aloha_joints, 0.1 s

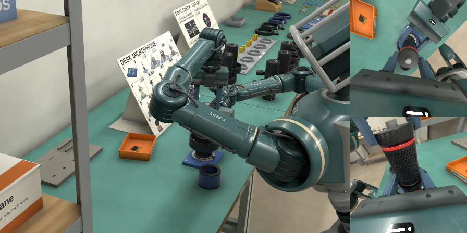R joints 81 33 -91 97 -25 42 -81, 405 75 97, -28 93 -25, 96 29 0, 53. L joints 109 27 -80 99 -70 105 -154, 404 77 194, 1 0 -100, -77 -64 -1, 53. Torso joints 245. Base. Camera -403 1163 795, 59 -68 -43, -75 -66 3
[1.910, 0.469, -1.399, 1.731, -1.216, 1.834, -2.685, 0.48, 1.412, 0.572, -1.584, 1.697, -0.432, 0.741, -1.414, 0.48, 0.245, 0.000, 0.000, 0.000]

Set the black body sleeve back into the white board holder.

[1.886, 0.468, -1.373, 1.730, -1.221, 1.855, -2.864, 0.39, 1.411, 0.572, -1.585, 1.695, -0.433, 0.742, -1.414, 0.40, 0.245, 0.000, 0.000, 0.000]
